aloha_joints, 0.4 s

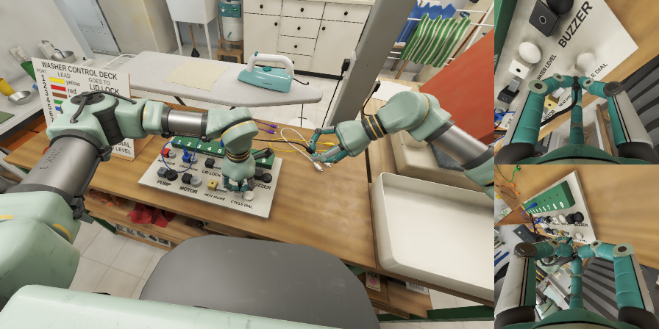R joints 65 49 -63 99 -96 81 -12, 501 -134 974, 0 70 -71, -87 -35 -35, 10, tips 0 -15 132, 9 5 131, -11 7 132. L joints 82 25 -95 111 -132 103 -65, 429 71 885, 1 1 -100, -50 -87 -1, 7, tips 0 11 146, 12 -6 144, -8 -5 145. Torso joints 379. Base. Camera 99 8 1408, 62 7 -78, 12 -99 0
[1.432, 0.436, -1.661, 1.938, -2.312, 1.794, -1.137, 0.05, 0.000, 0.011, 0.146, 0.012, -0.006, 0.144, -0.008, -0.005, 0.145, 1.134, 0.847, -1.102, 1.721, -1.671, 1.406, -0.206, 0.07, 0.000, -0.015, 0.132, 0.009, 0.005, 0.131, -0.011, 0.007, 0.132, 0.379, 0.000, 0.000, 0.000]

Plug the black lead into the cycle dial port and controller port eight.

[1.417, 0.434, -1.669, 1.927, -2.320, 1.783, -1.137, 0.15, 0.000, -0.015, 0.129, -0.015, 0.008, 0.124, 0.021, 0.012, 0.120, 1.135, 0.846, -1.102, 1.718, -1.670, 1.408, -0.208, 0.00, 0.000, -0.009, 0.128, 0.010, 0.004, 0.131, -0.006, 0.000, 0.127, 0.379, 0.000, 0.000, 0.000]
